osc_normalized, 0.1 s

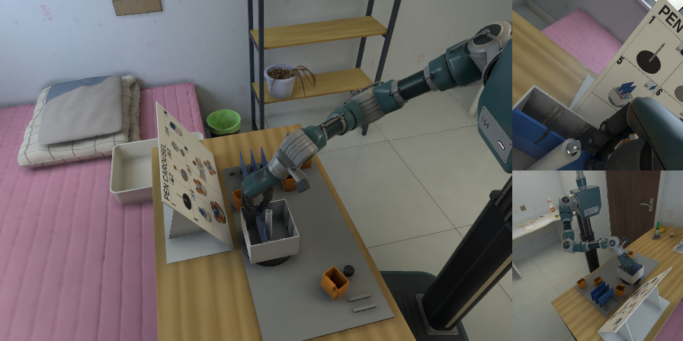R 619 4 122, 4 1 -100, 97 22 4, 0, tips 15 37 124, 24 50 125, 6 51 125, -10 42 56, -22 42 51. Base. Camera 593 612 884, 3 -71 -71, -100 -2 -2

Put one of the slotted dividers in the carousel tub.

[0.000, 0.000, 0.000, 0.000, 0.000, 0.000, 1.00, 0.000, 0.000, 0.000, 0.000, 0.000, 0.000, 0.000, 0.000, 0.000, 0.000, 0.000, 0.000, 0.000, 0.000, 0.000, 0.000, 0.000, 0.000]
